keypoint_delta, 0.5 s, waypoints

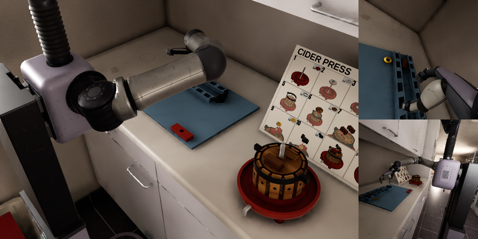R 3 757 1222, -7 100 1, 16 0 99, 58, tips 13 4 104, 20 74 105, 6 75 105, -9 34 55. Base. Camera 868, -4 63 78, 100 7 0

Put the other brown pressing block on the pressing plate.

R449536617554500507478499491t500500500i500500500m500501500r500500500 B500500500
